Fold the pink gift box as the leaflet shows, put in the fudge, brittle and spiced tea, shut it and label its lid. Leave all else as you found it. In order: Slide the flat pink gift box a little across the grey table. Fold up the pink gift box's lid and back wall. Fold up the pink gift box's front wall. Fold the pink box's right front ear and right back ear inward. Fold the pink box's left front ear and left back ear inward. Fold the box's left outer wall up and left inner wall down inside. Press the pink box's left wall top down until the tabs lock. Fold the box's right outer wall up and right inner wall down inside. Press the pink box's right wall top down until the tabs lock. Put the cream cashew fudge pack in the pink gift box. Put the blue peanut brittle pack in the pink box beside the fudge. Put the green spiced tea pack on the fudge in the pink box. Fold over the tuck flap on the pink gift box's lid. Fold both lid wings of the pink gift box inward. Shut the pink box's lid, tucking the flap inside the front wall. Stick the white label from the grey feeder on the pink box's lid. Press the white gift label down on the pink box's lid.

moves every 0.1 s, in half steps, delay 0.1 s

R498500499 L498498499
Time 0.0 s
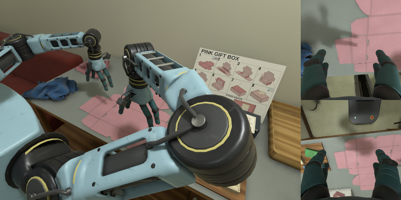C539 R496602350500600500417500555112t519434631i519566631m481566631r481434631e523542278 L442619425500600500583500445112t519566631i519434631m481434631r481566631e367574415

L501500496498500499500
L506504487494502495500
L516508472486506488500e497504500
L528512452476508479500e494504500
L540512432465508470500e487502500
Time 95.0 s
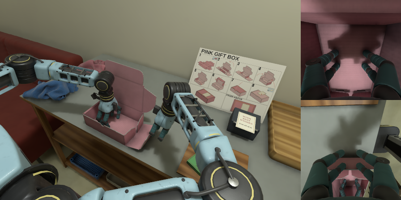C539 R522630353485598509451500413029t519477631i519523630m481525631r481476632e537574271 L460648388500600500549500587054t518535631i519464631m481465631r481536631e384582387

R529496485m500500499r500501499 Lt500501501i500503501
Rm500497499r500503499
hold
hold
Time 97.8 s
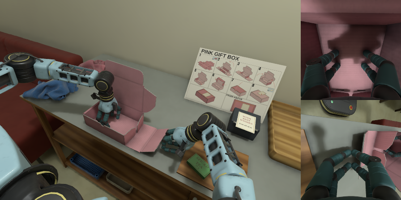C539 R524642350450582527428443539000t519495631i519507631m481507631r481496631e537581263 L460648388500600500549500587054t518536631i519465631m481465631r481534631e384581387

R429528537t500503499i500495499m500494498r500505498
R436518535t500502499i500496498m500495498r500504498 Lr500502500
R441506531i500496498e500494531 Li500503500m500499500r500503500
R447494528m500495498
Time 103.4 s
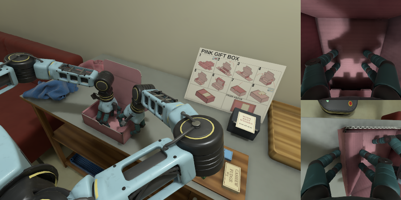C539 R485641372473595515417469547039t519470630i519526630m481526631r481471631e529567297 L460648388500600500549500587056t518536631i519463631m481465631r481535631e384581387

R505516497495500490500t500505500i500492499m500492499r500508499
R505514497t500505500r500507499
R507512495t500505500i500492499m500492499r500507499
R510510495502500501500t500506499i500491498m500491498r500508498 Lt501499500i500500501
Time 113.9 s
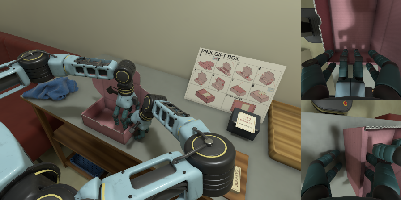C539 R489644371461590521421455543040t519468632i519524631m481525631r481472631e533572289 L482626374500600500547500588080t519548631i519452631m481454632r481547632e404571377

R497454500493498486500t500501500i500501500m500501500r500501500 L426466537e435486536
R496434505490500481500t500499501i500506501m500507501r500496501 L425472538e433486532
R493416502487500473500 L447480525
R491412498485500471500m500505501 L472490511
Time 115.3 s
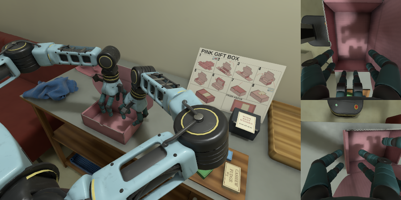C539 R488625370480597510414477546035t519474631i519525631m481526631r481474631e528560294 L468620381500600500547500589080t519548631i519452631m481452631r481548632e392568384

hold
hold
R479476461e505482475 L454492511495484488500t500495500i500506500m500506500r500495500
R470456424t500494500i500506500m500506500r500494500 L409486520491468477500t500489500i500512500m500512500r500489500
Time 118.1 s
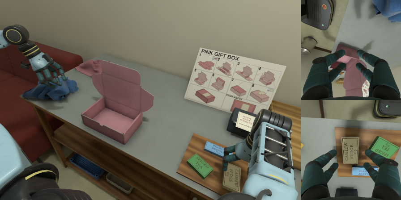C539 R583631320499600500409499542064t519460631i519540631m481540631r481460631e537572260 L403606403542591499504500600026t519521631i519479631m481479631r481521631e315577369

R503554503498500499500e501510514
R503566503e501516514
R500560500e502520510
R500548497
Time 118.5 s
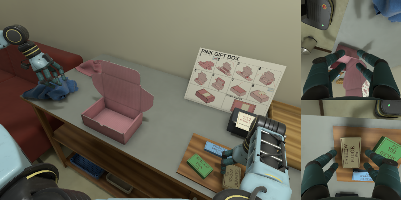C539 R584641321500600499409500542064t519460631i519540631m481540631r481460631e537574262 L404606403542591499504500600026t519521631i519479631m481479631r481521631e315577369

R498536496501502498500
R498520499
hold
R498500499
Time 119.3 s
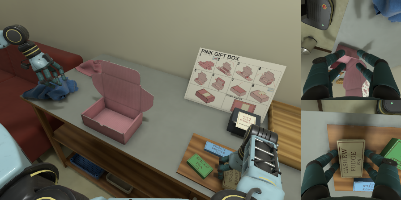C539 R584647321500600500410500543057t519464631i519537631m481537631r481463631e537576262 L404606403542591499504500600026t519521631i519479631m481479631r481521631e315577369

Rt500505500i500495500m500495500r500505500
Rt500500499i500500501m500495500r500505500
Rt500502500i500497500m500497500r500503500
Rt500508498i500488498m500489498r500510498
Rt500513498i500480496m500481497r500518496
Rt500514497i500478495m500478495r500521495
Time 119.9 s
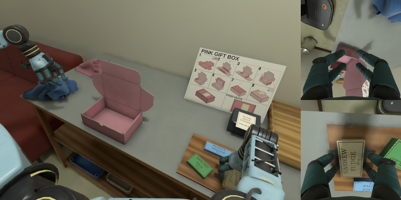C539 R584647321500600500410500543051t519467631i519534631m481534631r481468631e537576262 L404606403542591499504500600026t519521631i519479631m481479631r481521631e315577369

hold
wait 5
R498474499
R498446499
R497414500
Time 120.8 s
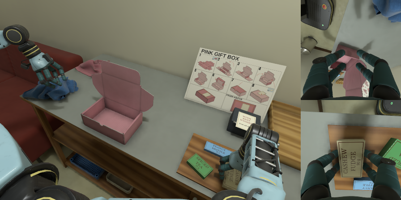C539 R584643321500600500410500543050t519468631i519534631m481534631r481468631e537575261 L404606403542591498504500600026t519521631i519479631m481479631r481521631e315577369

R497396500
R497384500
R490388502e496468505
R450422518e497476497
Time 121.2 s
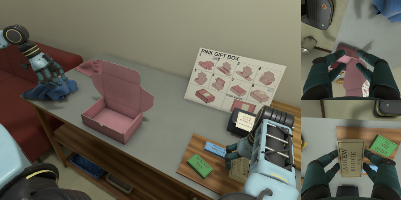C539 R584624321500600500410500543050t519468631i519534631m481534631r481468631e537570260 L404606403542591499504500600026t519521631i519479631m481479631r481521631e315577369

R405462537e496484489
R373488549
R364494552
R361496552500502503500
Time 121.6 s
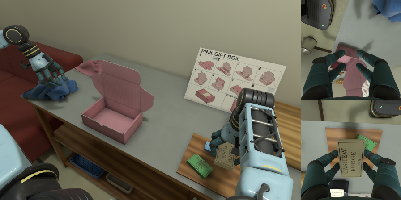C539 R564619329501600500410501543050t519468631i519534631m481534631r481468631e536569258 L404606403542591498504500600026t519521631i519479631m481479631r481521631e315577369

R361496552500502503500
R361498552e498480533
R361498552
R361498552
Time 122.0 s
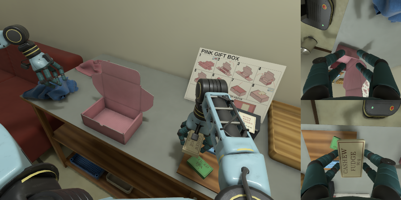C539 R540618339502600500410502544050t519468631i519534631m481534631r481468631e536566263 L404606403542591499504500600026t519521631i519479631m481479631r481521631e315577369

R361498552500502503500
R362496553e486470575
R361498552e479468582
R361498552e473468587
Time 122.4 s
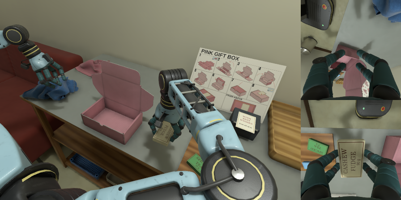C539 R515618350501600499411502545050t519468631i519534631m481534631r481468631e534560276 L404606403542591499504500600026t519521631i519479631m481479631r481521631e315577369

R361498552e465472594
R361498552502502501500e456474597
R362498553e448478598
R370500560e440484598
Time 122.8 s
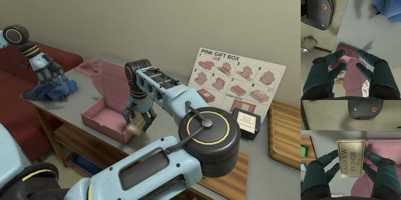C539 R490618360502600499411502546050t519468631i519534631m481534631r481468631e526555294 L403606403542591499504500600026t519521631i519479631m481479631r481521631e315577369

R379504565502500504500e432494597
R386508571e425500594 L500498497
R391508572e418506590
R392508574e409512585
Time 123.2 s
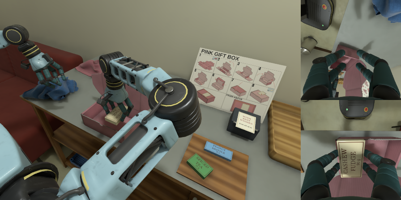C539 R470619373501600499411501546050t519468631i519534631m481534631r481468631e513554311 L403606403542591499504500600026t519521631i519479631m481479631r481521631e315577368

R398512573e405518577
R426528568
R457538556
R484532534
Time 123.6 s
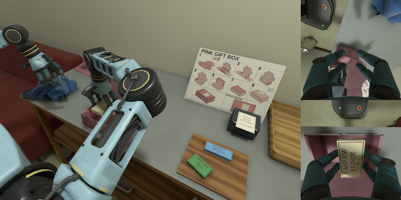C539 R455623386501600498411501546050t519468631i519534631m481534631r481468631e498559324 L403606403542591499504500600026t519521631i519479631m481479631r481521631e315577369

hold
R500504503
hold
hold
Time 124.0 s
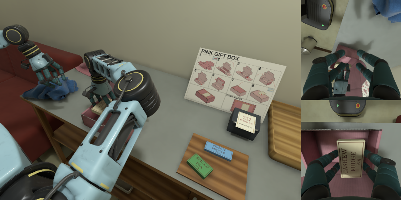C539 R455625388500600500411500546050t519468631i519534631m481534631r481468631e497560325 L403606403542591499504500600026t519521631i519479631m481479631r481521631e315577369

hold
hold
R503498497
R504498495
hold
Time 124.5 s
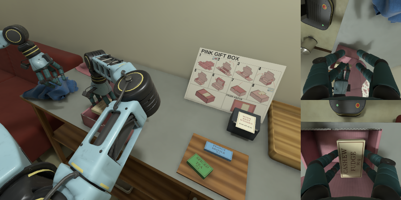C539 R455626388500600500411500546050t519468631i519534631m481534631r481468631e497560325 L403606403542591498504500600026t519521631i519479631m481479631r481521631e315577369

hold
hold
R501528496
R501558496
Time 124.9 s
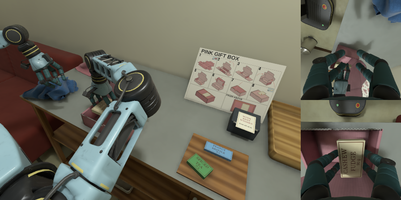C539 R455627388500600500411500546050t519468631i519534631m481534631r481468631e497561325 L403606403542591498504500600026t519521631i519479631m481479631r481521631e315577369

R502578494
R501576496e497532510
R501570496
R501560496
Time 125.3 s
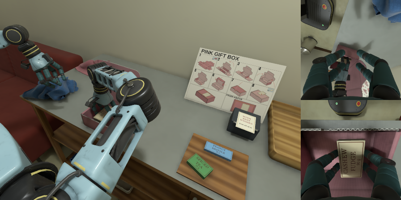C539 R455641388500600499411500546050t519468631i519534631m481534631r481468631e497567326 L403606403542591498504500600026t519521631i519479631m481479631r481521631e315577369

R501548496
R500534497t500510499i500484497m500484497r500515497
R500520497t500503499i500494499m500495499r500505499
Rt500499500i500501500m500501500r500499500
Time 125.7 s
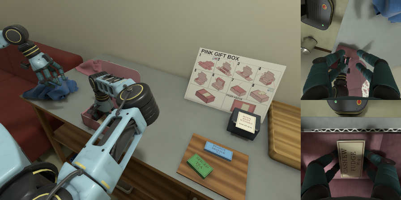C539 R455648388500600500411500546051t519467631i519534631m481534631r481467631e497571327 L403606403542591498504500600026t519521631i519479631m481479631r481521631e315577368

Rt500497500i500503500m500503500r500497500
Rt500495500i500505500m500505500r500495500
Rt500491500i500509500m500509500r500490500
Ri500510500m500510500r500489500
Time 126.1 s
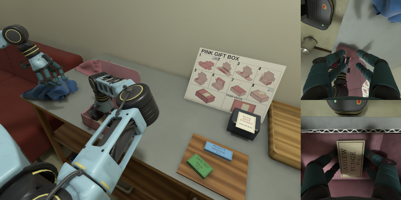C539 R455648388500600500411500546060t519461631i519538631m481538631r481464631e497571327 L403606403542591498504500600026t519521631i519479631m481479631r481521631e315577369

Rt500496500i500510500m500510500r500489500
Ri500508500r500491500
hold
hold
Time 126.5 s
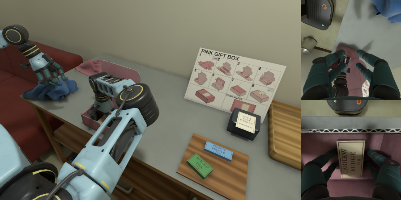C539 R455648388500600500411500546073t519457631i519546631m481547631r481453631e497571327 L403606403542591498504500600026t519521631i519479631m481479631r481521631e315577369

Ri500499500m500498500r500502500
Rt500504501i500493501m500494501r500507501
Rt500507500i500487500m500488500r500513500
Rt500509500i500485500m500486500r500514500
Rt500506500
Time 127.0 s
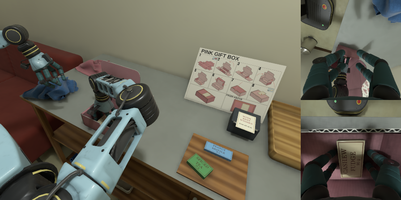C539 R455648388500600500411500546064t519461631i519541631m481541631r481459631e497571327 L403606403542591499504500600026t519521631i519479631m481479631r481521631e315577369

R503498497t500499500i500496500m500496500r500504500
R504476498t500505500i500495500m500496500r500504500
R503446500t500502500i500501500m500501500r500499500
R501412498e499454492
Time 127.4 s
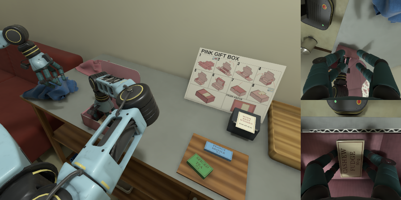C539 R456646388500600500411500546053t519465631i519535631m481535631r481465631e498569327 L403606403542591498504500600026t519521631i519479631m481479631r481521631e315577369

R498390493r500498500
R491382479
R490390462t500494500i500504500m500504500r500496500
R518420445t500491500i500506500m500506500r500494500
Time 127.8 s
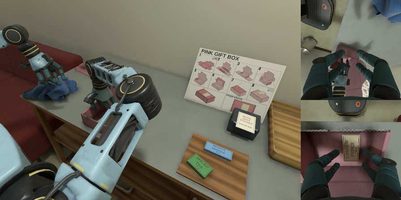C539 R454627386500600500411500546054t519466631i519536631m481536631r481463631e499559323 L403606403542591498504500600026t519521631i519479631m481479631r481521631e315577368

R556452429e564464447
R589476421t500496500e584476430
R606490419497502500500t500505500i500495500m500495500r500505500e587486419
R613494420497508500500t500505500i500495500m500495500r500505500e585498413
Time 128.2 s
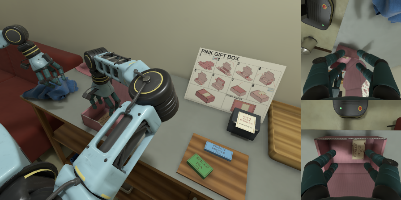C539 R465618374500600501411500546068t519458631i519542631m481541631r481458631e513554311 L403606403542591498504500600026t519521631i519479631m481479631r481521631e315577368

R616496426497516500500t500505500i500495500m500495500r500505500e577500408
R620496431497530500500i500496500m500496500r500504500
R623494437498542499500t500508499i500487499m500487499r500513499
R627494441498550499500t500504500i500495500m500495500r500505500
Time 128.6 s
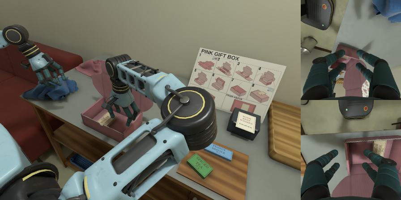C539 R486617361500600501418499557056t519463631i519536631m481536631r481464631e527555293 L403606403543590498504500600026t519521631i519479631m481479631r481521631e315577368

R630496443497554497500t500500501i500501500m500501500r500499500
R636502458496560499500t500497500e530518425
R644506476498568499500t500498500e520516443
R649510488498572499500e514518462
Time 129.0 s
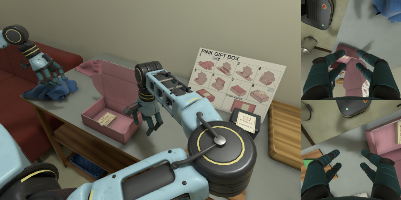C539 R510617352500600500442500582052t519465631i519533631m481533631r481466631e533558278 L403606403542591498504500600026t519521631i519479631m481479631r481521631e315577368

R651512493498574499500e511520475
R654512492498574499500e506514490
R654512492500576497500
R654512492500576497500
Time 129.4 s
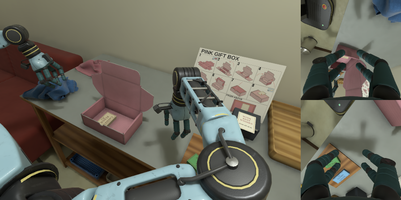C539 R537619351499600500485500599053t519465631i519534631m481534631r481465631e534561274 L403606403542591499504500600026t519521631i519479631m481479631r481521631e315577368

R651514493501574496500
R644522492500568494500
R633532493498558496500
R617550492500544497500e490530560
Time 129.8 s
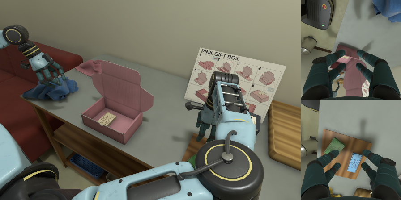C539 R564622350499600500529501596053t519465631i519534631m481534631r481465631e534565281 L403606403542591499504500600026t519521631i519479631m481479631r481521631e315577368

R597562494501532496500e488534561
R562548495e490528542
hold
hold
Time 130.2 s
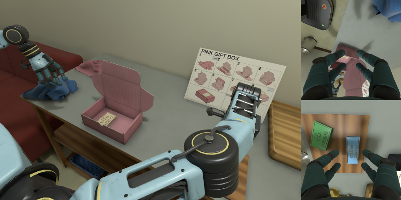C539 R580631349499600500546501589053t519465631i519535631m481534631r481465631e533570289 L404606403542591499504500600026t519521631i519479631m481479631r481521631e315577368

hold
hold
hold
hold
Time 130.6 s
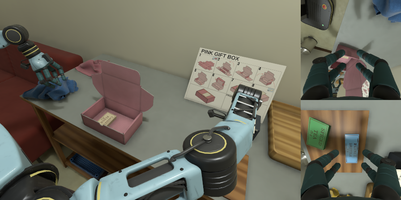C539 R580631349500600500546500589053t519465631i519535631m481534631r481465631e533570288 L403606403542591499504500600026t519521631i519479631m481479631r481521631e315577368

R498500499
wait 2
R499526502500502500500
R500554503
R502568501
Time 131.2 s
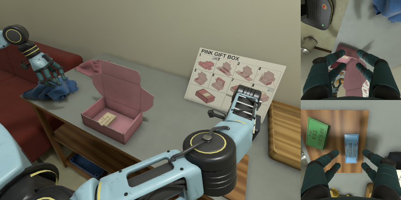C539 R580634349500600500547500588053t519465631i519535631m481534631r481465631e533572290 L403606403542591499504500600026t519521631i519479631m481479631r481521631e315577368

R500562500
R498548499
R497534497
R497520497
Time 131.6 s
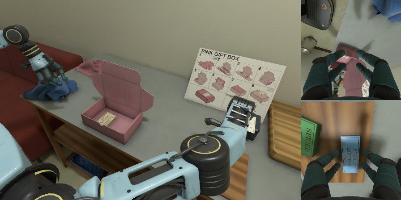C539 R580645349500600499547500588053t519465631i519535631m481534631r481465631e532577291 L404606403542591499504500600026t519521631i519479631m481479631r481521631e315577368

hold
hold
Rt500505500i500495500m500495500r500505500
hold
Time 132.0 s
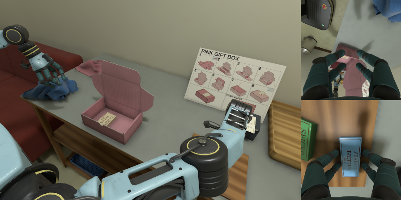C539 R580647349500600500547500588053t519465631i519534631m481534631r481465631e532577291 L403606403542591499504500600026t519521631i519479631m481479631r481521631e315577368

Rt500505500i500495500m500495500r500505500
Rt500505500i500495500m500495500r500505500
Rt500505500i500495500m500495500r500505500
Rt500501500i500499500m500499500r500501500
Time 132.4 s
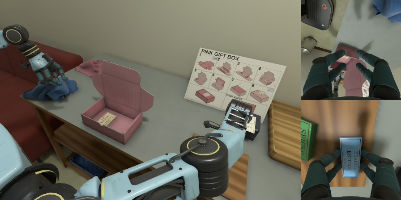C539 R580647349500600500547500588042t519471631i519530631m481529631r481471631e532577291 L403606403542591499504500600026t519521631i519479631m481479631r481521631e315577368

Rt500505499i500492499m500492499r500508499
Rt500510497i500484496m500484496r500515496
Rt500513496i500478494m500479494r500521494
Ri500479494
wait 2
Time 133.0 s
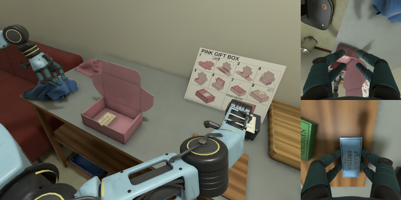C539 R580647349500600500547500588039t519473630i519528631m481528631r481472631e532577291 L403606403542591499504500600026t519521631i519479631m481479631r481521631e315577368

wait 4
R498498496
hold
hold
hold
R497472497
R497446497
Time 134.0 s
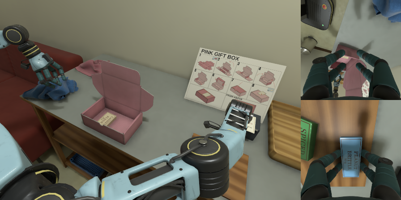C539 R580646349500600500547500588039t519473630i519528631m481528631r481472631e533576290 L404606403542591499504500600026t519521631i519479631m481479631r481521631e315577368

R498414499
R498396499e495458503
R497386497e492452506
R489390498500496500500
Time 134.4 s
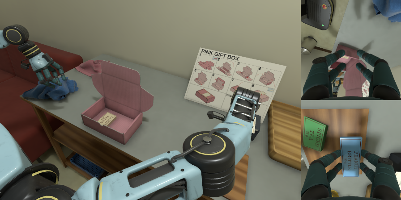C539 R580628349501600500547500588039t519473630i519528631m481528631r481472631e532569289 L403606403542591499504500600026t519521631i519479631m481479631r481521631e315577368

R448424500500478500500
R401460502499456502500
R368484500499442502500e512476437
R358492500499436502500e507482448
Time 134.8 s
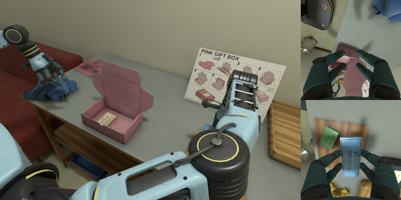C539 R566618350501600500526500597039t519473630i519528631m481528631r481472631e534563280 L403606403542591498504500600026t519521631i519479631m481479631r481521631e315577368

R355494500500436503500e504488461
R354494501500436503500e501492477
R354494501499436504500e499492492
R354494501497436503500e496488505
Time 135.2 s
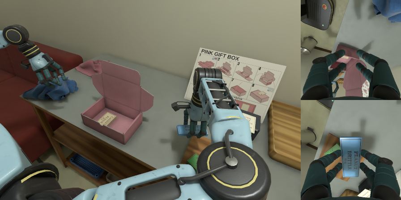C539 R540617351501600501486500599039t519473630i519528631m481528631r481472631e534560274 L403606403542591498504500600026t519521631i519479631m481479631r481521631e315577369

R355496500497436503500e494488516
R356494503500436503500e491486526
R357496504500436503500e486482538
R359496511500438503500e480480551
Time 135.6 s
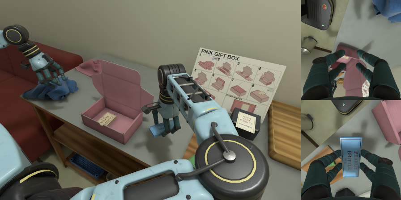C539 R514616352501600500448500586039t519473630i519528631m481528631r481472631e533557278 L403606403542591498504500600026t519521631i519479631m481479631r481521631e315577368

R362500526497446503500e472480573
R366504543499454504500e462484591
R372508557500458503500e451488600
R379512565500460503500e441494602
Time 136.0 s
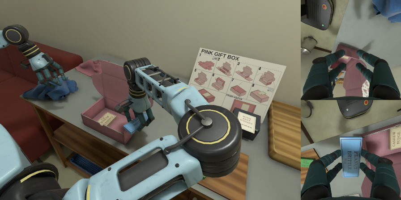C539 R490617359501600499424501565039t519473630i519528631m481528631r481472631e526554293 L403606403542591499504500600026t519521631i519479631m481479631r481521631e315577369

R391514575500464503500e433502603
R405518580500468503500
R436532574503476503500
R465544562503484503500
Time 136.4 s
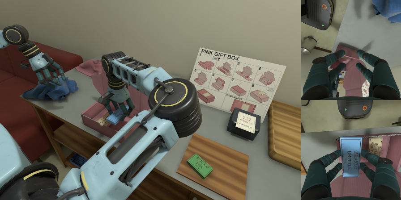C539 R473620374501600499413502549039t519473630i519528631m481528631r481472631e514555310 L403606403542591499504500600026t519521631i519479631m481479631r481521631e315577369

R489536538
R497518516
hold
hold
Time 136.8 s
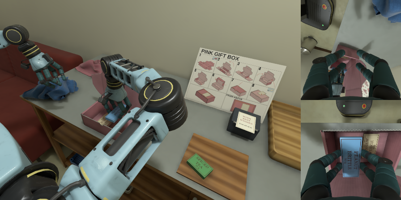C539 R472625379500600499411500546039t519473630i519528631m481528631r481472631e512558314 L403606403542591499504500600026t519521631i519479631m481479631r481521631e315577368

hold
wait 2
R501500498
R503500497
hold
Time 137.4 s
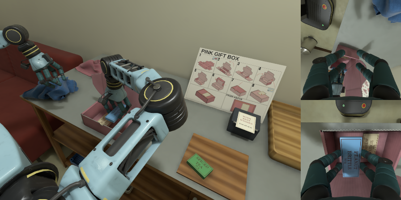C539 R472625379500600500411500546039t519473630i519528631m481528631r481472631e512559314 L403606403542591498504500600026t519521631i519479631m481479631r481521631e315577368

hold
Rt500511498i500479493m500479493
hold
hold
R500530500
